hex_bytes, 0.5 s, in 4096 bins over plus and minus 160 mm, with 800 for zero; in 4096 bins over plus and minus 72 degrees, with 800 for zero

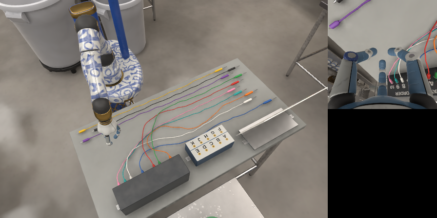R -299 1031 529, -5 99 -10, 90 0 -44, 29, tips 0 -23 146, 19 12 146, -19 11 147. Base. Camera 2007, -3 83 56, 100 4 0

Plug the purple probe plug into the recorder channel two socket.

7081AD84089B8CEA7BCB7800800800800800800800800800800800800
